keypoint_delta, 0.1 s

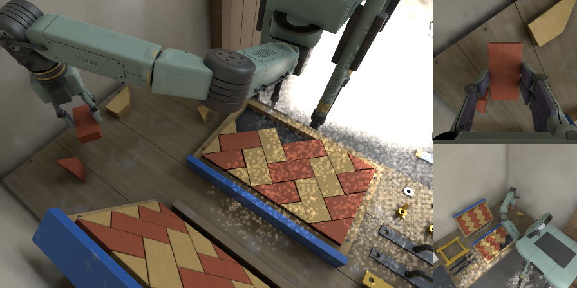R -338 508 406, -1 100 1, 92 0 40, 50. Base. Camera 1454, -1 84 54, 100 1 0

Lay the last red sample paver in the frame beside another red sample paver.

R544485503514500494491500502 B500500500
